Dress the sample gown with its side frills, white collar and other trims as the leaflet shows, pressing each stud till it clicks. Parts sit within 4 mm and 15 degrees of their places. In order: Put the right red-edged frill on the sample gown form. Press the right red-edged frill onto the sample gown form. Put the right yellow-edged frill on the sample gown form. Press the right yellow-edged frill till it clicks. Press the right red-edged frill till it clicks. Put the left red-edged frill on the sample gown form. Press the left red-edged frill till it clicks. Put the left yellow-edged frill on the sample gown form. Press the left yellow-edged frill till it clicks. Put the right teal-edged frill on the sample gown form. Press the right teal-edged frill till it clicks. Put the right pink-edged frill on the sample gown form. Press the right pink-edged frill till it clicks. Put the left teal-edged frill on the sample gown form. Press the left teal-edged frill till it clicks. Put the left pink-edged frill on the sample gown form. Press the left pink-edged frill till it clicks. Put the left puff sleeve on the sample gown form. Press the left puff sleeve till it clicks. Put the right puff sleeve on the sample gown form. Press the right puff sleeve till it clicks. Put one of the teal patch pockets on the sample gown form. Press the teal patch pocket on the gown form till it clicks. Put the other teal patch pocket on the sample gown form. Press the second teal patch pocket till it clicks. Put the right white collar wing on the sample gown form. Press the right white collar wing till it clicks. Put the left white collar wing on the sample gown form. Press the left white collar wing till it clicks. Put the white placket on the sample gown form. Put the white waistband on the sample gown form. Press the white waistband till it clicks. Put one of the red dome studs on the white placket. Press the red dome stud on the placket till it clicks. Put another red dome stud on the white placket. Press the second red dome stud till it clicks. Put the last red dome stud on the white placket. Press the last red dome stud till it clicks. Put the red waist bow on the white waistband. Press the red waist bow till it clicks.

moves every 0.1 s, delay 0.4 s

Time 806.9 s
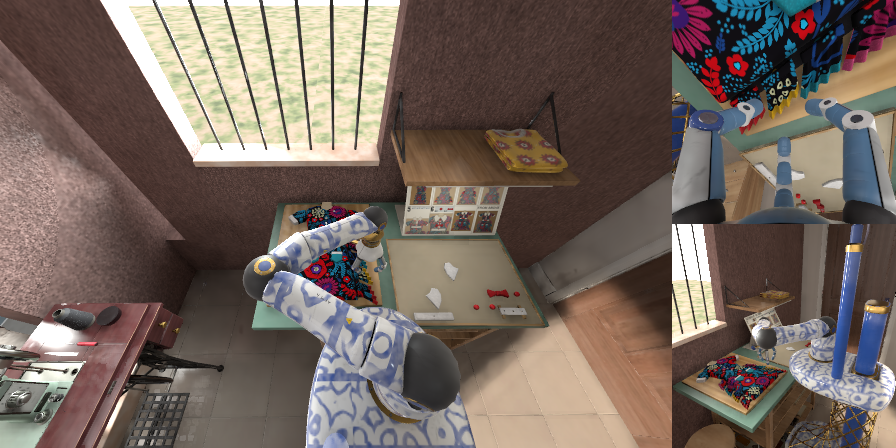C551 R529683350502600496582501558056t500464647i531518647m469518647e462610304 E500552

B500513499
hold
hold
hold
hold
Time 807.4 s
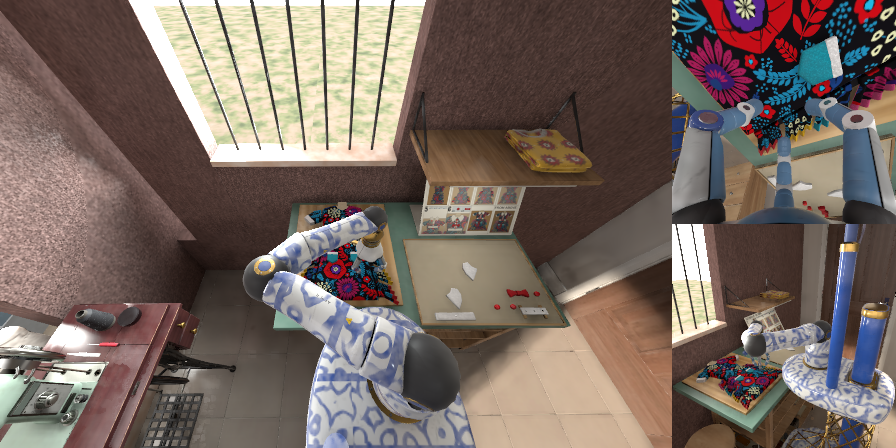C551 R529683350502600496582501558056t500464647i531518647m469518647e464610304 E500552

R506499498500499500500
R516498496500498500500
R530496492500496501500e511499519
R541494488501494501500e517498526
R551494485501492501500e524499534
